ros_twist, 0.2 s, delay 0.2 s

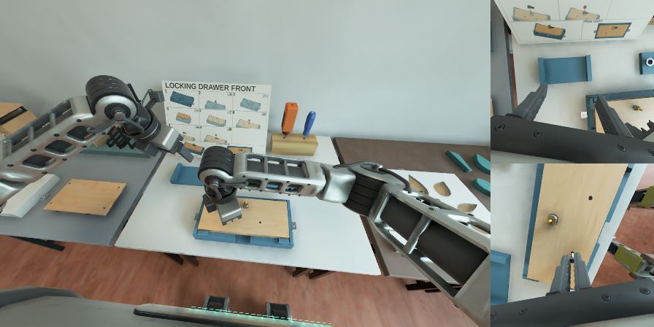R 304 75 93, 0 0 -100, -87 -49 0, 8. L 426 234 197, 33 -10 -94, -29 -96 0, 80. Base. Camera 117 7 533, 65 6 -76, 9 -100 0

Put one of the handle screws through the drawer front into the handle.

right_twist: {linear: {x: 0.001, y: -0.001, z: -0.015}, angular: {x: 0.00, y: 0.00, z: 0.00}}
right_gripper: {position: 0.000}
left_twist: {linear: {x: 0.000, y: 0.000, z: 0.000}, angular: {x: 0.00, y: 0.00, z: 0.00}}
left_gripper: {position: 0.080}
cmd_vel: {linear: {x: 0.000, y: 0.000}, angular: {z: 0.00}}
